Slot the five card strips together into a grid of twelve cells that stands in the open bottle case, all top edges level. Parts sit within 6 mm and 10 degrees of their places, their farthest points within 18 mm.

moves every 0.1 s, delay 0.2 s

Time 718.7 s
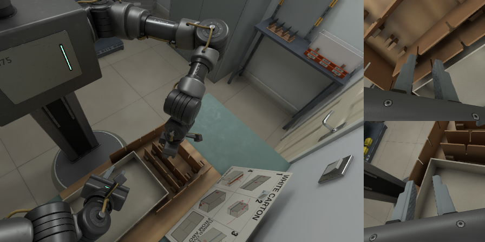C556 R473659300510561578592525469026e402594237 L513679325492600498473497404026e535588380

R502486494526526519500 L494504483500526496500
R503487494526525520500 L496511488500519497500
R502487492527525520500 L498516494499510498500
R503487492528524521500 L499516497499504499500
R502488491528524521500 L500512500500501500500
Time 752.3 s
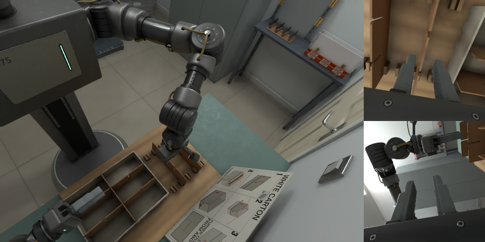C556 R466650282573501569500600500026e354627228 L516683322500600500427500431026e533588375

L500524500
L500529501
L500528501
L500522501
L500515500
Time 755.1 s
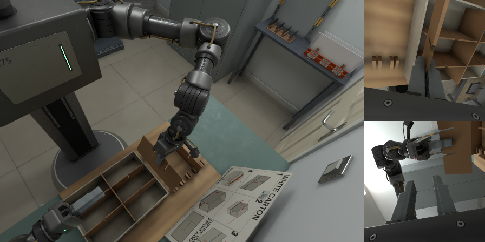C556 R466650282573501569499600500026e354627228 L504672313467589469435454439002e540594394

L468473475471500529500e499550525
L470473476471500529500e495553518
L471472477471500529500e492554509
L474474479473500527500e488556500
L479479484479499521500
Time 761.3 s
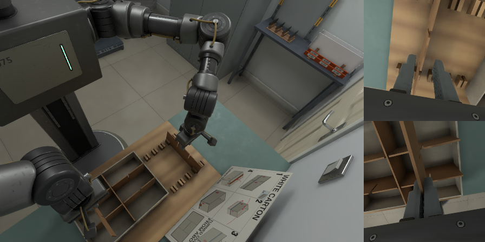C556 R458670274501600500427500431002e409573246 L532683337499600500428500431026e539589392

hold
hold
hold
R500500501 L500500500
R500500501 L500499500
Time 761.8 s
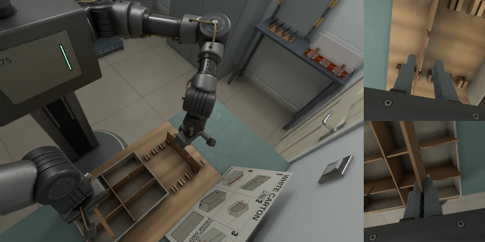C556 R458670274500600500427500431002e410573247 L532683337500600500427500432026e539589392

hold
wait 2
R500504500 L500504500
R499510500500499500500 L500509500
R499518499 L500518501
R499524499 L500525500
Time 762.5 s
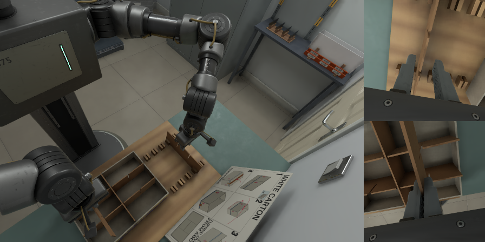C556 R458671274500600500427500431002e410574247 L532683337500600500427500432026e539589392

R500527499 L500530500
R500527500 L500529500
R500523500 L500522501e500511496
R500521500 L501515500500499500496
R500519500500500500500 L500507500
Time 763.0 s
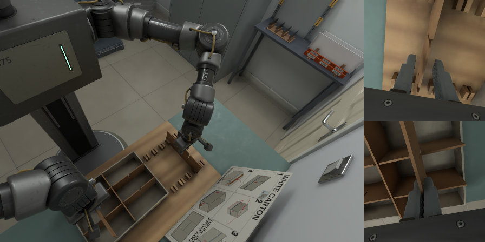C556 R458680274500600500428500431002e412582246 L532693337500600500427500432026e539597390

R500519500 L500503500
R500520500 L500500500500500500496
R499522500e504513501
R499521500 L500500500500500500496
R499518500
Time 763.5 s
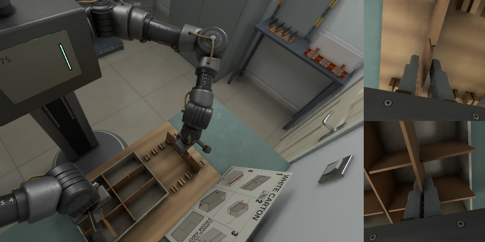C556 R458690274500600500428500431002e414588245 L532699337500600500428500431018e539599389

R500513500 L500499500500500500496
R500510500
R500506500 L500500500500500500497
R499504500
L500500500500500500497
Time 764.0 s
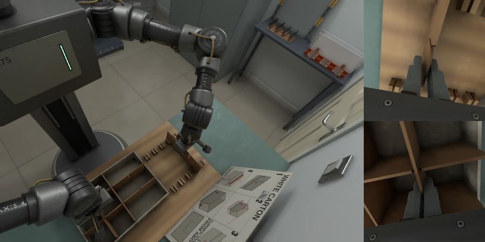C556 R458697274500600499428500431002e416593246 L532699337500600500428500431010e539599389

hold
hold
R500500500500500500500
hold
L500500499500500500506
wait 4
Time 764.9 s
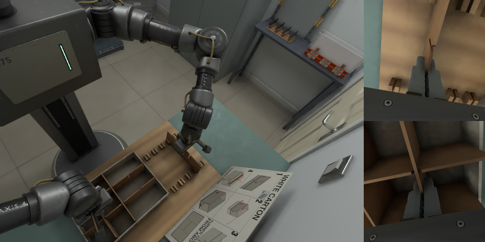C556 R458698274500600499428500431002e416593246 L532699337500600500428500431002e539599389

hold
R500500500500500500524
hold
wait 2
R500498500 L500498500
R499492500 L500490500
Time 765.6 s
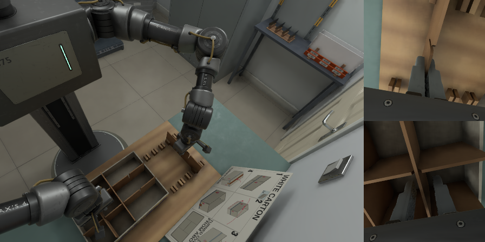C556 R458698274500600499428500431026e416593246 L532699337500600500428500431002e539599389

R500483501501500500500 L500480500
R501471502503500498500 L498464499499500501500
R504465505505500495500 L495454497497500503500
R510465511511500489500 L489454492491500509500
R515471517518500483500 L482462487486500515500
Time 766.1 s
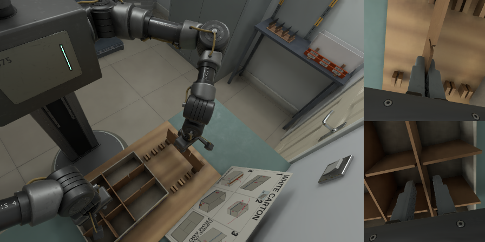C556 R458690274502600502428502431026e414589245 L532689337499600499428499431002e539595391

R521474521524500478500 L476471482479500521500
R523474522526500475500e448524469 L472476477475501525500
R524473523527500474500e450531473 L470478476472500528500e503524546
R523471524527500473500e453539479 L470476475472500528500e502529540
R523470524528500473500e458544484 L470474476471500528500e498533536
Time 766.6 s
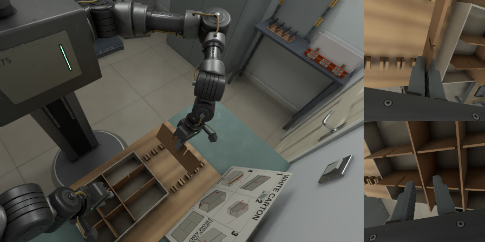C556 R467676283533589532436546438026e395591234 L521673329470591472434459438002e542593407

R522469522528501473500 L470474477471500528500e498541531
R522469520528501473500 L471473478471500528500e496543525
R521468520528501473500 L472472478472500529500
R520469519527500473500 L473472480472500529500
R517470517525500475500 L476474482474500527500
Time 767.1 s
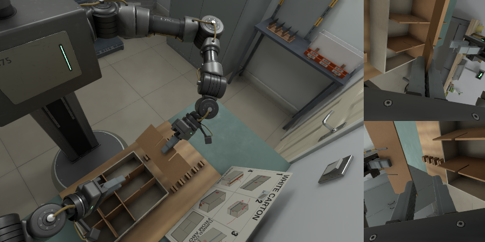C556 R478662293564546562467589469026e377610228 L507661319436548440465412467002e542608423

R513477512520501480500 L482480487479499521500
R508485508514501486500 L488486491485499514500
R504493504
R501498503503500497500 L497498498497500503500
hold
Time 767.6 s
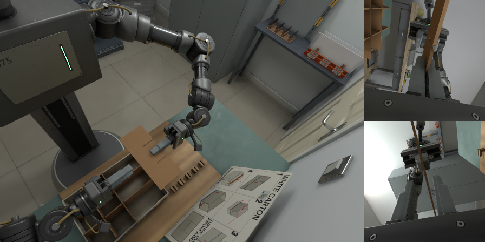C556 R484651299573502569499600499026e375631231 L498650312427502431498400499002e539628425

hold
L500500500
hold
R501500501
R503500503
R507500507
R512500513
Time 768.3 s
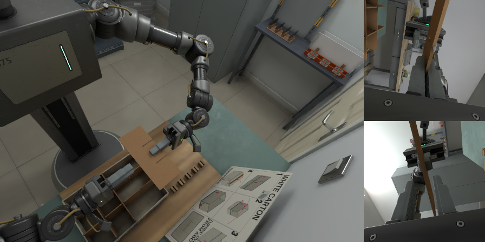C556 R485650300573500569500600500026e375634232 L498650312427500432500400500002e538629425

R517500517
R520500520e525502509
R519500520
R515500515
R509500510
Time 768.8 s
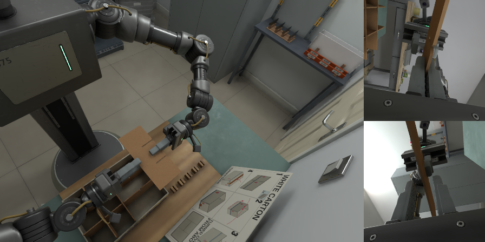C556 R491650306572500569500600500026e383635234 L498650312427500431500400500002e538629425

R504500504
hold
hold
R500500500500500500474
hold
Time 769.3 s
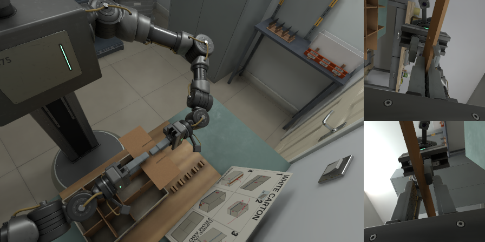C556 R496651310573500569500600500026e388636237 L498650312427500432500400500002e538629425

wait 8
R499500500
R499500499
hold
hold
R499500500500500500506 L500500500500500500524
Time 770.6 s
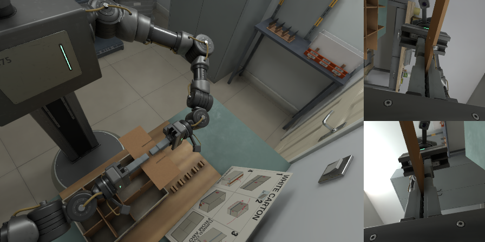C556 R496651310573500569500600500002e388636237 L498650312427500432500400500002e538629425

hold
hold
R500499500
hold
R497499497 L503500504
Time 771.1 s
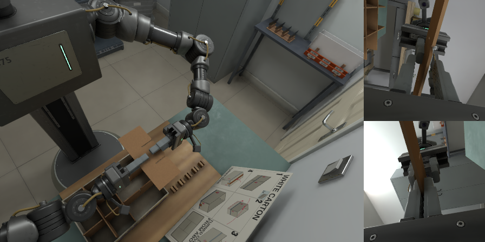C556 R495651310573500569500600500002e388636236 L498650312427500432500400500026e538629424

R492500492 L508500509
R489502489497500503500 L519500519502500497500
R488505488493500506500 L530499530506500494540
R491508492488500512500 L540499540513500487540
R495513496483500518500 L545499545519500481540
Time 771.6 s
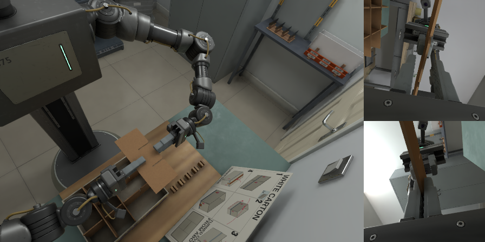C556 R492651307573503569498600498002e385635235 L502650316427503431498400498026e538628427

R497516499478500522500e520444494 L546498546523500477540
R497518498475499524500 L545498545524500476540
R496518496474500526500 L537498538520500480540
R495518495474500526500 L527498528515501485538
R495517494474500526500 L515500516509501491500
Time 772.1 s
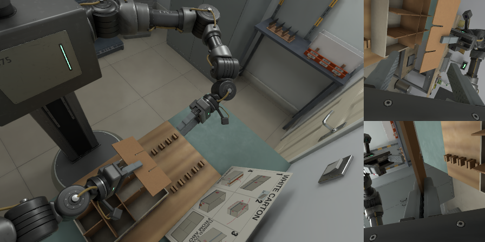C556 R490658305564546561467589468002e390615232 L524650337436546439467411468080e539606439

R495516494474500526500
R494516494474500526500e552447544
R494515494474500526500e553453553 L500500500
R493513494474500526500e552459561
R493511494475500525500 Le500497500
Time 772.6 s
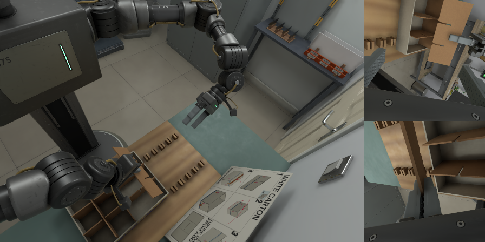C556 R487666302534588533436548440002e411588243 L530650342441559444457419460110e539598439

R494509496480500520500
R495506497486500515500
R496504498492500509500
hold
R499501500499499501500
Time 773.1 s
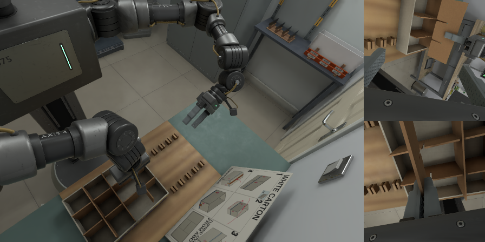C556 R485670300501600502427502432002e433575269 L530650342441559444457419460110e539597439

hold
R500500501
R500501500
R500505500
R500511499
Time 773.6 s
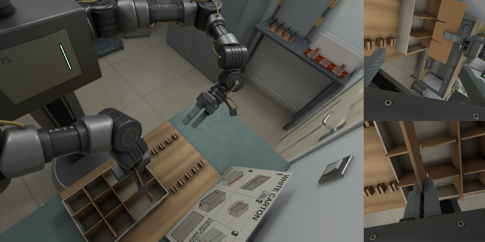C556 R484670299499600500427500431002e435575273 L530650342441559444457419460110e539598439

R500518499
R500524499
R500527500
R500527500
R499524500
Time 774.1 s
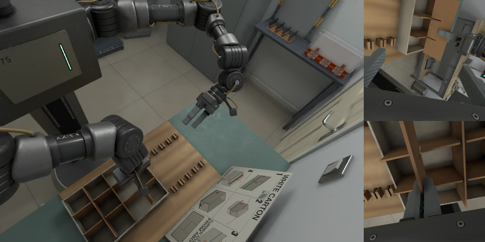C556 R484678299499600500427500431002e436579272 L530650342441559444457419460110e539598439

R499522500
R500519500
R500519500
R499521501
R499522501
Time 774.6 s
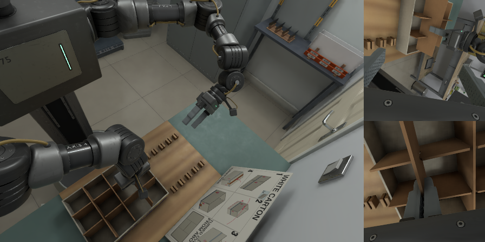C556 R485688299500600500427500431002e438587272 L530650342441559444457419460110e539598439

R499521500
R500517500
R499514500
R499510500
R499507500
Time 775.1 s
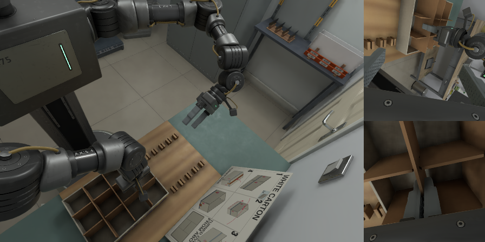C556 R485696299500600500427500431002e439594273 L530650342441559444457419460110e539598439

hold
hold
R500500500500500500500
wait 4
R500500500500500500524
hold
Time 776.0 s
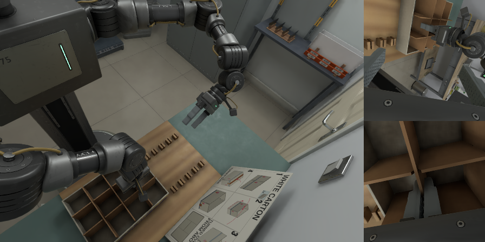C556 R485698299500600500427500431002e439595273 L530650342441559444457419460110e539598439

hold
hold
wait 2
R500497500
R499491500
R499479500
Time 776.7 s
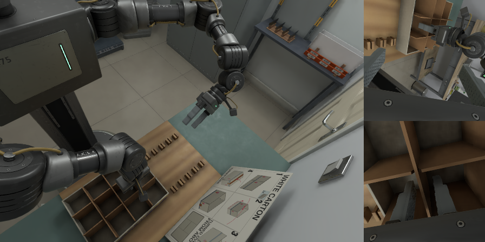C556 R485698299500600500427500431026e439595273 L530650342441559444457419460110e539598439

R498466499
R495456495500500500540
R489453490501500501540
R483453483501500501540
R478453478500500501540
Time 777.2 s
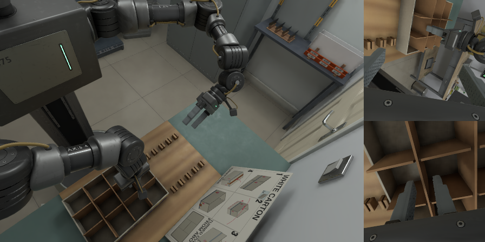C556 R484686299500600500427500431026e437587271 L530650342441559444457419460110e539598439

R478457477500500500540e473464480
R482468483500500500540
R489480490500500500540
R495492496500500501540
R499498499500500501528
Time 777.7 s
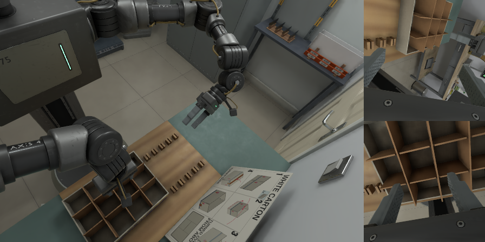C556 R475666290500600500427500431067e425570262 L529650342441559444457419460110e539597439

hold
R500500500
hold
hold
hold
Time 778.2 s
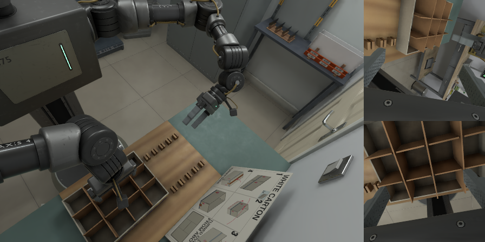C556 R474663289499600500427500431110e424569261 L530650342441559444457419460110e539597439

hold
hold
hold
hold
hold
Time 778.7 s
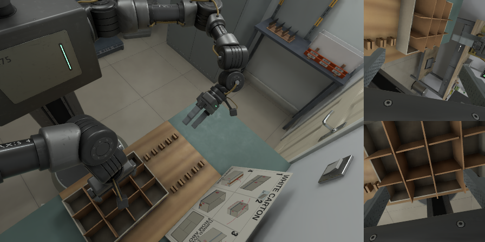C556 R474663289499600500427500431110e424569261 L530650342441559444457419460110e539597439

hold
hold
hold
hold
hold
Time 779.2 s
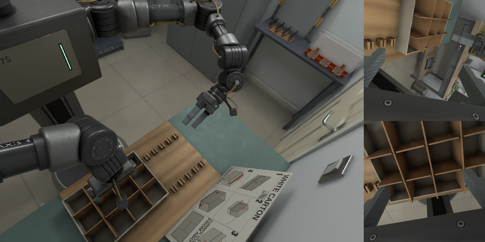C556 R473663289499600500427500431110e424569261 L530650342441559444457419460110e539597439

done
